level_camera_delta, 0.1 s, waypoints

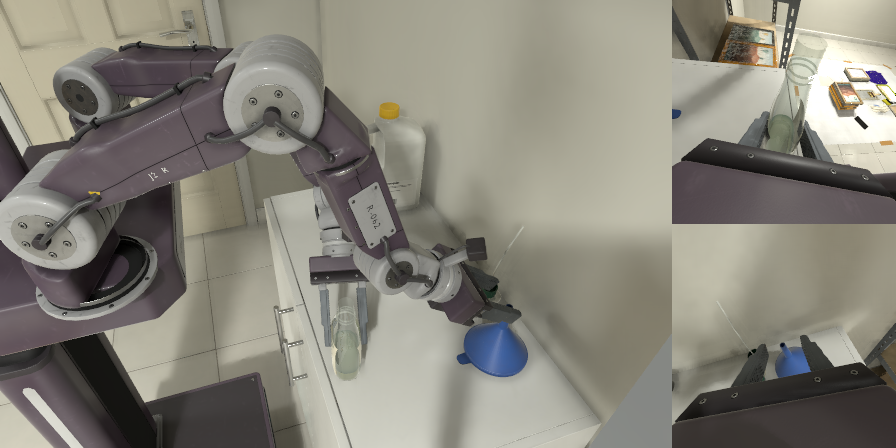R 248 561 482, 75 60 27, 27 9 -96, 56. L 0 655 479, 5 64 -77, -100 0 -6, 50. Camera 1529, -2 64 77, 100 3 0

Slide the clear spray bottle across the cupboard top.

R500500499 L500499500499500500490
